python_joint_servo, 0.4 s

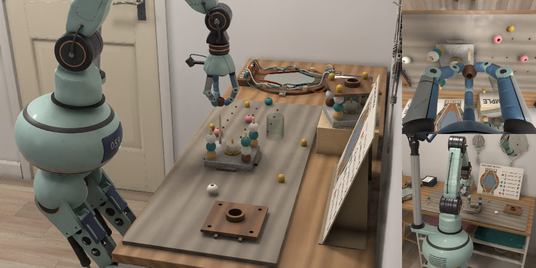R joints -7 13 118 -2 41 -51, 392 47 957, -1 0 -100, 51 86 -1, 23, tips 0 -19 145, 17 10 145, -17 10 145. Torso joints 268. Base. Camera 832 -1617 1640, -26 87 -42, 96 27 -3
arm.servo_j([-0.118, 0.231, 2.065, -0.030, 0.709, -0.898])
arm.gripper.move(0.023)
arm.move_thumb(0.000, -0.019, 0.145)
arm.move_index(0.017, 0.010, 0.145)
arm.move_middle(-0.017, 0.010, 0.145)
torso.move(0.268)
base.move(0.000, 0.000, 0.000)

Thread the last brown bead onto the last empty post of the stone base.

arm.servo_j([-0.119, 0.265, 2.087, -0.032, 0.652, -0.895])
arm.gripper.move(0.008)
arm.move_thumb(0.000, -0.008, 0.141)
arm.move_index(0.003, 0.002, 0.138)
arm.move_middle(-0.003, 0.002, 0.138)
